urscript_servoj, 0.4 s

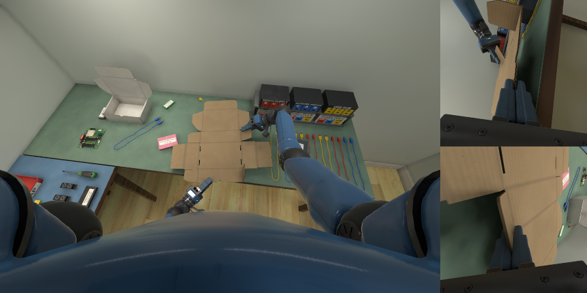R joints 9 35 42 47 -85 -20, 620 -137 98, 4 73 -68, -7 68 73, 6. L joints -4 -24 72 129 -54 -50, 339 54 49, 72 -69 -1, -6 -5 -100, 6. Torso joints 774. Base. Head 0 62. Camera 95 0 880, 47 0 -88, 0 -100 0
servoj([0.1554, 0.6048, 0.7334, 0.8175, -1.4818, -0.3420]) # right
rq_move(239) # right
servoj([-0.0744, -0.4207, 1.2624, 2.2438, -0.9465, -0.8684]) # left
rq_move(238) # left
set_torso([0.774])
set_base([0.000, 0.000, 0.0000])
set_head([-0.0001, 1.0804])

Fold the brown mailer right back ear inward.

servoj([0.0375, 0.5095, 0.9922, 0.5094, -1.4602, -0.1131]) # right
rq_move(255) # right
servoj([-0.0503, -0.5206, 1.6243, 1.6452, -0.7274, -0.0384]) # left
rq_move(254) # left
